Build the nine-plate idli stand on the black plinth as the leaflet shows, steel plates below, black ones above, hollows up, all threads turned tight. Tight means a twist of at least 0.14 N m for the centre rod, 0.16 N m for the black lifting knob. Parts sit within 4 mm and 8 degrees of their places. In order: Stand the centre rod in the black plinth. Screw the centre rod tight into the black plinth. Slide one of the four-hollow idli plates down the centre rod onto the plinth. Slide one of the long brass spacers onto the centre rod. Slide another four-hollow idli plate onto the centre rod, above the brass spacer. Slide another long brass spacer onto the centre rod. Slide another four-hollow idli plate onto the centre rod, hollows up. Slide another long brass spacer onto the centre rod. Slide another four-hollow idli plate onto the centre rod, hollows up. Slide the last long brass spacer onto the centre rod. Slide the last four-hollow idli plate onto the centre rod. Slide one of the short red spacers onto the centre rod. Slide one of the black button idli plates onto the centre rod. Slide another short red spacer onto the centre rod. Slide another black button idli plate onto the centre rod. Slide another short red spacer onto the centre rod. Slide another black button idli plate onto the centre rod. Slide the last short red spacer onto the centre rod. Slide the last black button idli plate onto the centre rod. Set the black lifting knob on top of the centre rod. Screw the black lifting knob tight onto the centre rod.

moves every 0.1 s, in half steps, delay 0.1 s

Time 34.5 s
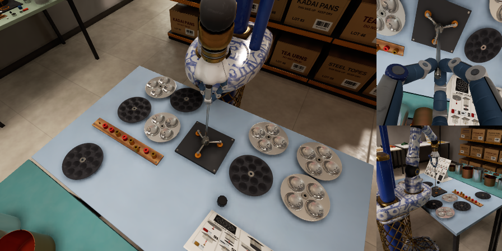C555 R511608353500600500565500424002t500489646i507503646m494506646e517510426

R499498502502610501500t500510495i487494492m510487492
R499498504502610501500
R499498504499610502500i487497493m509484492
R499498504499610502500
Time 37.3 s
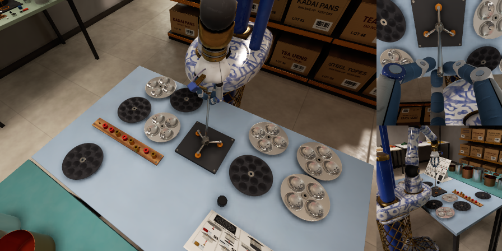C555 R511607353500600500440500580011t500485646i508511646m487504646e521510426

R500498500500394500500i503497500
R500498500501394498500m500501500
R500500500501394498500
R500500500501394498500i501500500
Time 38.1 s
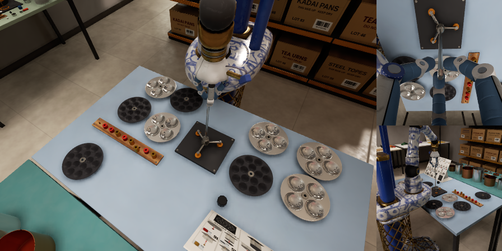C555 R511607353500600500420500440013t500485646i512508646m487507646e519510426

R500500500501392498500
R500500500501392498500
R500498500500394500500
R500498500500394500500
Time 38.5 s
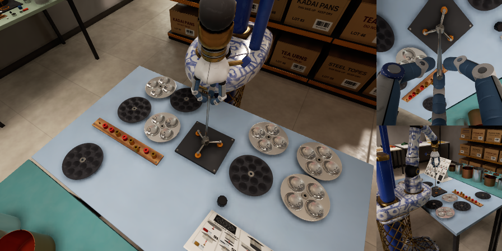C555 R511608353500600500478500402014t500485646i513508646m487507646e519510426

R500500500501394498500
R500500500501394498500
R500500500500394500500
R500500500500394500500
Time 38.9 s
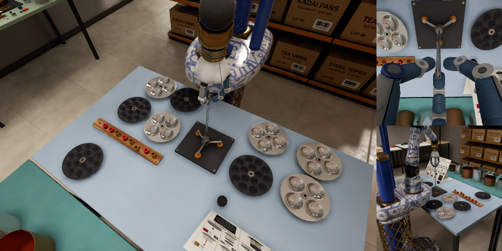C555 R511607353500600500553500415014t500485646i513508646m487507646e518510426

R500500500501394498500
R500500500501394498500
R500500500498394499500
R499500502498392499500
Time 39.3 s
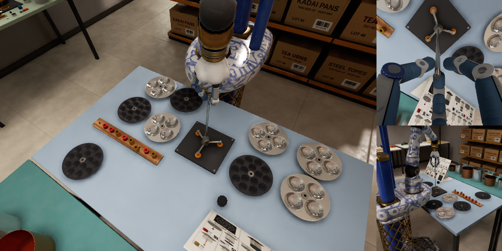C555 R511607353500600500598500478014t500485646i513508646m487507646e516510426

R499498502500392500500
R500498500501394498500
R500500500501394498500
R500500500500398500500
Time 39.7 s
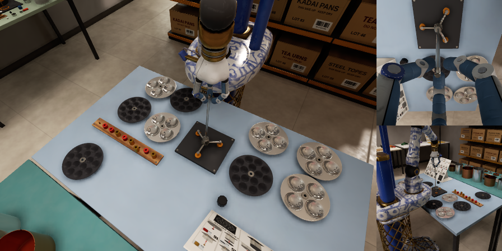C555 R511607353500600500578500562014t500485646i513508646m487507646e515510426

R500500500498416499500
R500500500498438499500
R498498499500468500500
R500498500500490500500
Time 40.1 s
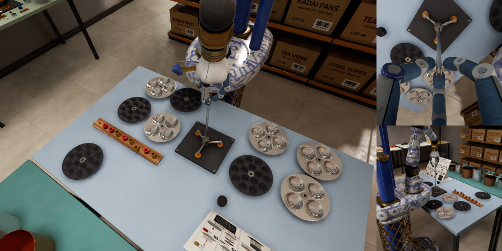C555 R511608353500600500536500593014t500485646i513508646m487507646e515510427

R500500500500498500500
hold
R500500500500502500500t500502500i499499500m502499500
R500500500500506500500t500504500i497498500m504498500
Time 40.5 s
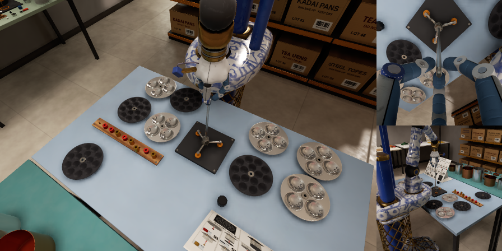C555 R511607353500600500531500595014t500485646i513508646m487507646e514510427

R500500500500512500500
R500500500500514500500t500504500i497498500m504498500
R500498500500514500500t500499500i497498500m504498500
R501498503500516500500i501500500m504498500
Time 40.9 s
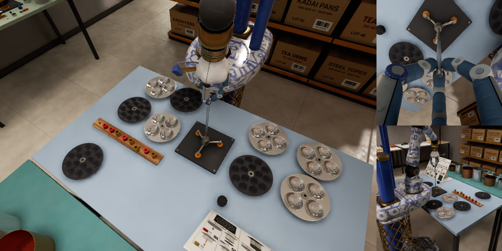C555 R511607353500600500538500593007t500488647i510506646m490505646e515510427

R501500503500520500500i501500500m504498500
R500500500500532500500t500502499i498499499m502499499
R498500499500550500500t500507497i493496496m505497496
R498500499500576500500t500509496i491495495m507496495
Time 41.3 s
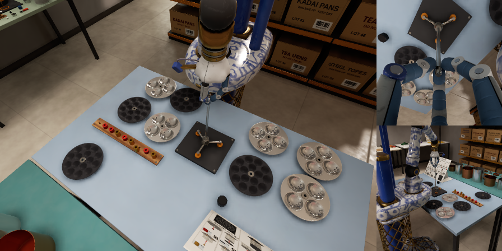C555 R511607353500600500553500585006t500487647i510506646m493504647e515510427

R500500500502598501500i491494495m508494494
R499498502502608501500t500508496i490494495m509493494
R499498502499610502500t500510495i489494494m509492493
R499498502499610502500t500511495i487494493m510491492
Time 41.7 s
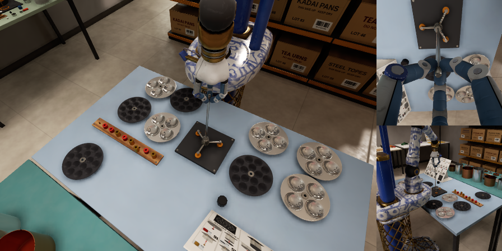C555 R511607353500600500594500534003t500488646i509504646m494505646e516510426

R499498502502610501500i488495493m510490492
R499498502502610501500
R501498504500610500500
R501498504499610502500
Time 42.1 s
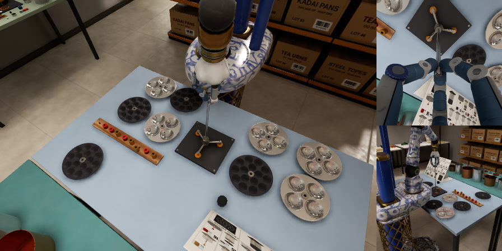C555 R511608353500600500589500455002t500489646i508504646m494505646e516510426

R501498504502610501500
R501498503500608500500m510488492
R501498503500610500500
R501498503500610500500
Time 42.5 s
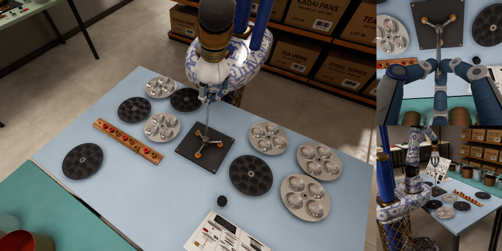C555 R511608353500600500529500404002t500489646i507504645m494506646e517510426

R503500503502610501500m509485492
R503498503501608503500
R503498503499610502500
R503498503500610500500
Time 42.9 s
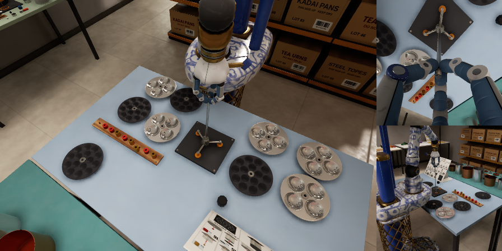C555 R511608353500600500451500413002t500490646i507504645m494506646e518510426

R503498503500610500500i489496494m509484491
R503498503500610500500
R503498503500610500500
R505498504500608500500
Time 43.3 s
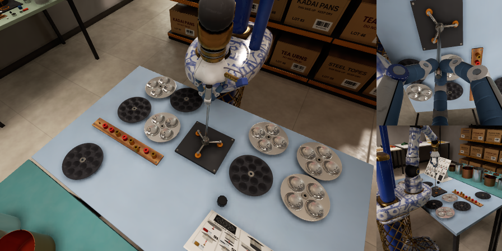C555 R510608353500600500401500486002t500490646i507505646m494506646e519510426

R506498502499610502500
R506498502499610502500
R504498501500608500500i489496494m509483491e513500498
R504498501500610500500
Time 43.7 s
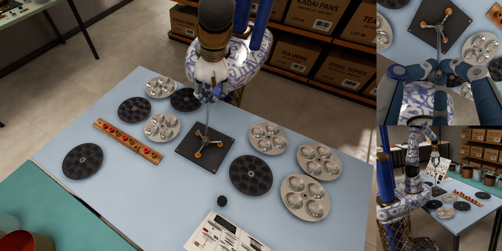C555 R510608353500600500416500554002t500490646i508505646m494506646e520510426

R506498500500606500500
R504498499500586500500
R504498499502562501500
R504498499502534501500
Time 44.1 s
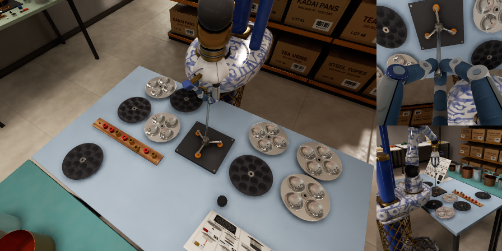C555 R510608354500600500480500598002t500489646i508504646m494505646e522510426

R503498499500512500500
hold
hold
R500500500500500500500
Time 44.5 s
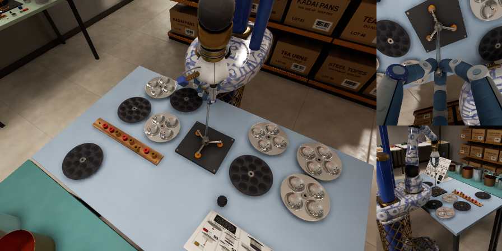C555 R511608354500600500490500600002t500489646i508504646m494505646e522510426

Ri488498494m508484491
hold
hold
R500500500i492495495
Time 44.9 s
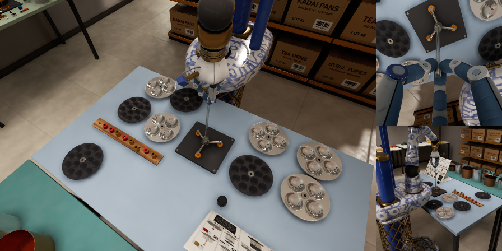C555 R510608354500600500491500600002t500489646i505506645m494505646e522510426

hold
Ri494494496
Ri495494496m508485491
R501500498500498500500t500508496i497495497m507492494
R503498499500484500500t500502499i500499499m501497499
R503498499500462500500t500499500i502501500m498500500
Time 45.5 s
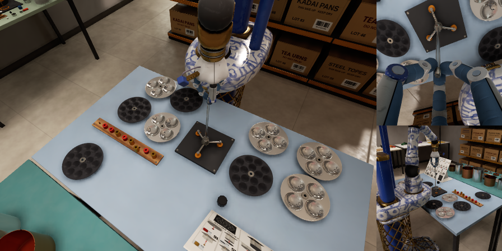C555 R510608354500600500489500599002t500488647i505507645m494505646e522510426

R503498499500432500500t500499500i503501500m496500500
R503498499500408500500t500498500
R501500498499396497500t500497500i502500500m497501500
R500500500499392497500t500498500
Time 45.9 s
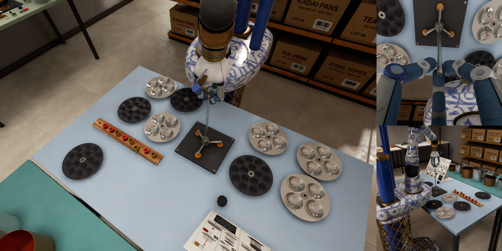C555 R511607353500600500431500573009t500486647i508510646m490505646e521510426

R500500500500392500500i501499499m499501500
R500500500500394500500i500499499
R500500500501394498500
R500500500501394498500i499499499
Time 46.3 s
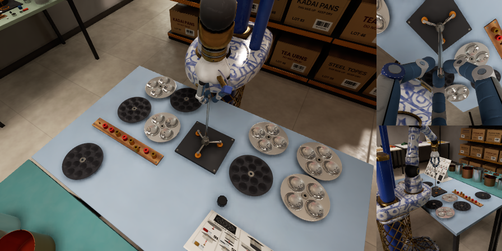C555 R511607353500600500400500502011t500485647i509509645m489506646e520510426

R500500500501394498500i498499500m501501500
R500500500500394500500i498499500
R500500500500394500500
R499498502501392498500
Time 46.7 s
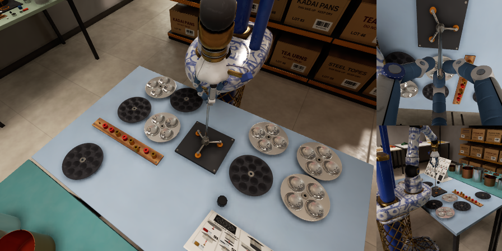C555 R511607353499600500428499431010t500485647i508509645m489506646e519510426

R500500500501392498500
R500500500501394498500
R500500500501394498500m501499500
R500500500501394498500i501500500
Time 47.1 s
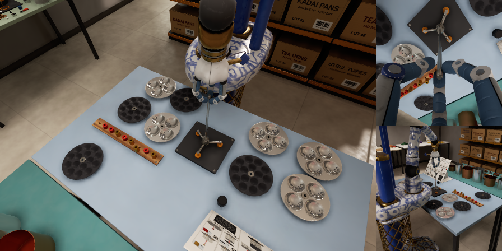C555 R511607353500600500499500400010t500485647i507509645m489507647e518510426

R500500500498392499500
R500498500498392499500
R502498501500394500500m502500499
R500500500501394498500
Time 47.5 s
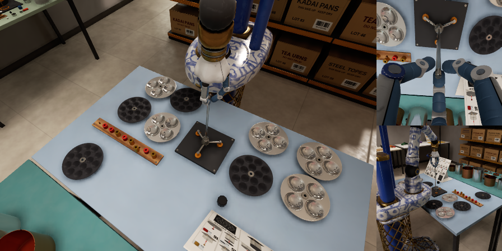C555 R511607353500600500570500429010t500485647i508509645m489506647e517510426

R500500500501394498500
R500500500500394500500
R499500502500392500500m499500500
R499500502500392500500i501500500m497501500
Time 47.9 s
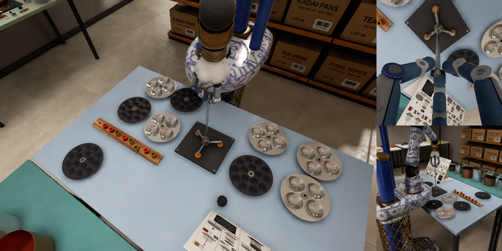C555 R511607353500600500599500490009t500485647i508509645m490506646e517510426

R500500500500394500500i503499501
R500498500499394497500i503499501
R500498500499394497500i503499501
R500500500500400500500
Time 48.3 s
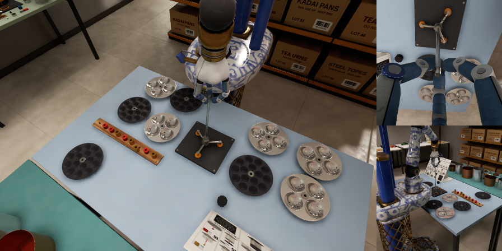C555 R511607353500600500570500571012t500485647i511508646m488507646e515510427

R500500500500418500500i502500501
R500500500500440500500
R500500500500468500500
R500500500
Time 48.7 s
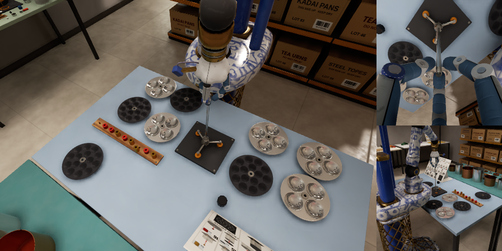C555 R511607353500600500533500594013t500485647i513508647m488507646e515510426

hold
hold
R500498500500506500500t500503500i497498500m502499501
R500498500500512500500t500505500i495497500m503498501
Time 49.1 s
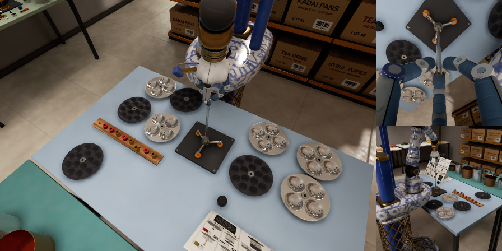C555 R511607353500600500532500595013t500485647i513508647m488507646e515510426

R500500500500514500500t500505500m504498500
R500500500500514500500t500505500i495497500m505497500
R500500500500516500500t500500499i499499499m505497499
R499500502500520500500m505497500
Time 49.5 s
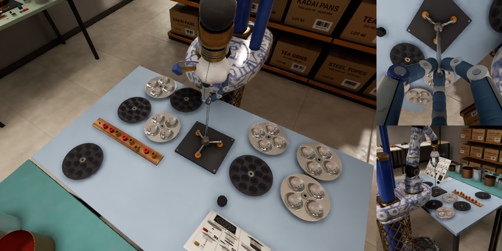C555 R511607353500600500543500590005t500489648i510506648m492505647e515510426

R499500502500534500500t500505498i494497497m503498498
R500500500500552500500t500510497i489494495m507496496
R500500500500576500500t500512495i487493493m510495493
R500500500500596500500t500512494i486492492m511493492
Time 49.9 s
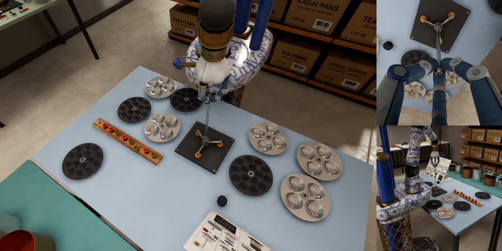C555 R511607353500600500567500574003t500489647i509505647m493504647e515510426

R499500502499608502500t500513494i485491491m511491492
R499500502501610503500m511491492
R501500503502610501500i485491491
R501500503500608500500t500513493
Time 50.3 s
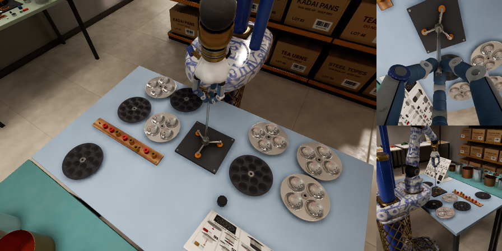C555 R511607353500600500600500504002t500489647i508505647m494504646e516510426

R501500504500610500500
R501500504502610501500
R501500503502610501500
R503498503500610500500m512490491
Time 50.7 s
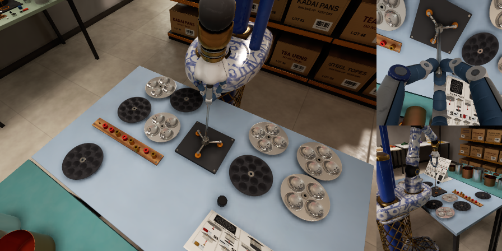C555 R511607353500600500572500431002t500490647i508505647m493505647e517510426

R503498503500610500500
R503500503500610500500
R503498503502610501500
R503498503502610501500
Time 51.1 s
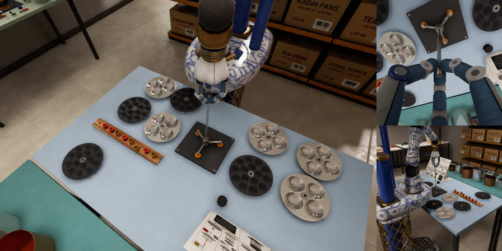C555 R510607353500600500488500401002t500490647i507506647m493505647e518510426

R504500501499608502500
R503498503499610502500i487490491m513488490
R504498501500608500500
R504498501500610500500
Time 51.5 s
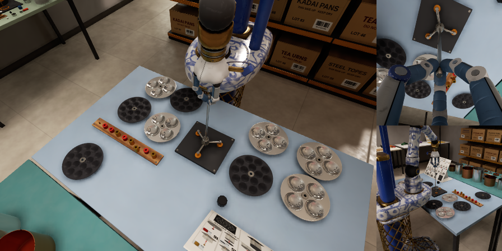C555 R510607353500600500427500432002t500491647i507506647m493505647e519510426

R504498501500610500500
R504498501500610500500
R504498501499610502500e513500500
R504498501499608502500
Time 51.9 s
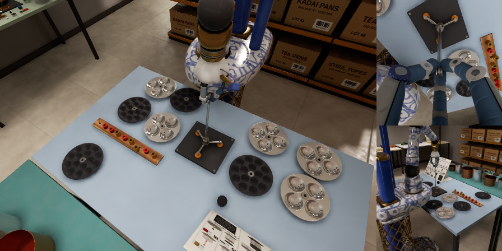C555 R510608353500600500401500517002t500491647i508505647m493505646e520510426

R504498499500608500500
R503498499500610500500m511487491
R503498499499610502500
R503498499499606502500
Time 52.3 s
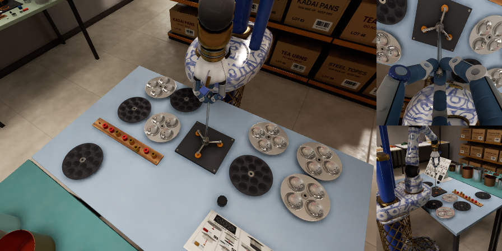C555 R511608353500600500436500577002t500491647i509504647m494505646e521510426

R502498501500588500500
R500498500500564500500i484493491
R500498500500534500500
R503498499500512500500t500510495i485494492m508489493
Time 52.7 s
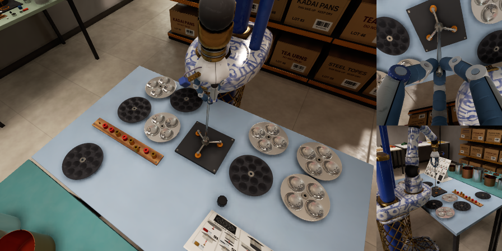C555 R511608353500600500488500599002t500490647i509504647m494504646e522510426

Rt500509496i488496494m506490495
R500498500m506490494
R500498500500496500500t500507497i490496495m506493496
R500498500500484500500t500503499i496499499m502498499
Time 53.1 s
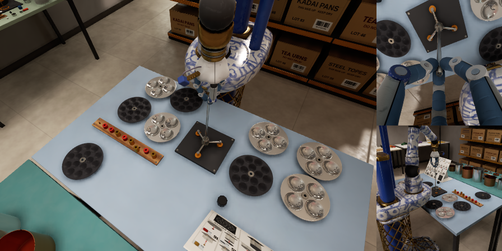C555 R511607353500600500489500599003t500490647i509504648m493503646e522510426

R500498500500468500500t500500499i501500500m500501500
R500498500500438500500t500499500i501500500m500501500
R500500500500408500500t500498499i502500499m499501499
R500500500501396498500t500498499i502500499m498501499
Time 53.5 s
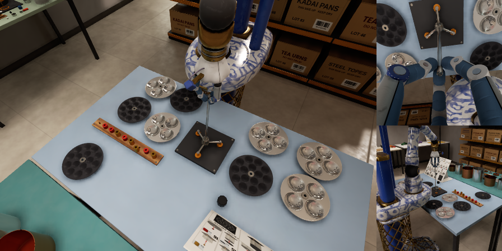C555 R511607353500600500457500590006t500488647i511506648m492505647e522510426

R500500500501394498500t500496500i504502499m496503500
R500500500501394498500t500497500
R500500500500392500500i501502499
R500500500500392500500
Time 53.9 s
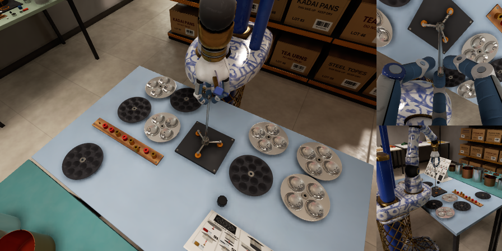C555 R511607353500600500403500524014t500485647i515507647m488507647e521510426

R500500500501394498500i499500500m499500500
R500498500501394498500i499500500
R500498500499394497500
R500500500499394497500
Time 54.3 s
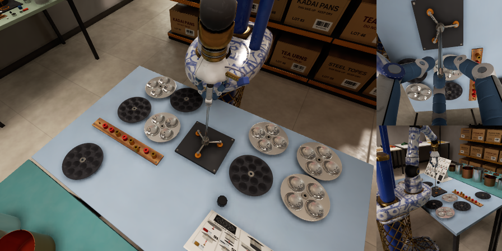C555 R511607353500600500410500456014t500485647i514508647m487507647e520510426

R500500500500392500500
R498500499500394500500
R500500500501394498500
R499500502501394498500
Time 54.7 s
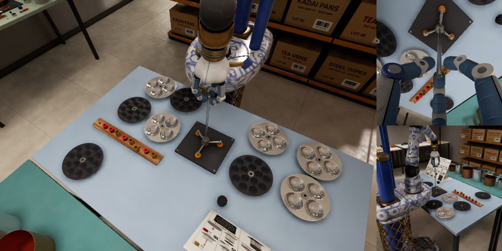C555 R511607353500600500468500405014t500485647i513508647m487507647e519510426

R500500500500394500500
R500500500500392500500
R500500500500394500500
R500498500501394498500
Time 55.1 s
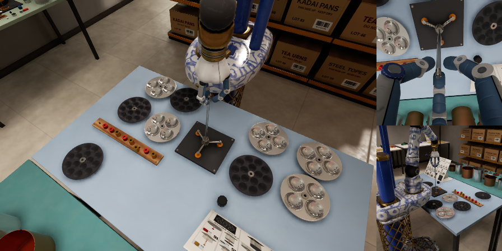C555 R511607353500600500545500411014t500485647i513508647m487507647e518510426

R500498500501394498500
R500500500500394500500
R500500500500394500500
R500500500501392498500
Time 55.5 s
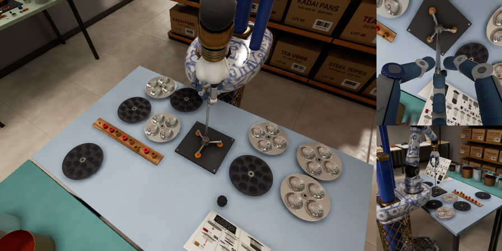C555 R511607353500600500598500478014t500485647i513508647m487507647e517510426

R500500500501392498500
R500500500498394499500
R499500502498394499500
R499498502500394500500
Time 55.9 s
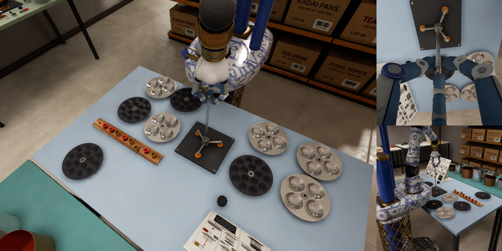C555 R511607353500600500584500554014t500485647i513508647m487507647e515510427

R500498500501398498500
R500500500501414498500
R500500500500438500500
R500500500498468499500
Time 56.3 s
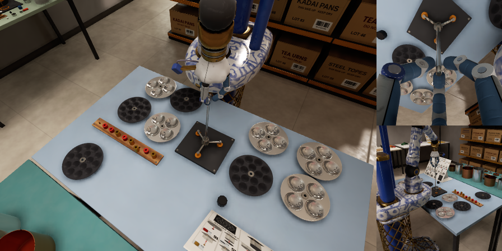C555 R511607353500600500536500593014t500485647i513508647m487507647e514510426

R500500500498488499500
R500500500500498500500
hold
R500498500500502500500t500503500i497498500m503498500
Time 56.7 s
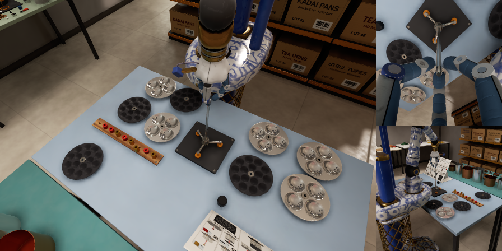C555 R511607353500600500531500595014t500485647i513508647m487507647e514510427

R500498500500506500500t500505500i495497500m505497500
R500500500500510500500t500505500
R500500500500512500500t500505500i495497500m505497500
R500500500500512500500t500500499i499500500m505497500
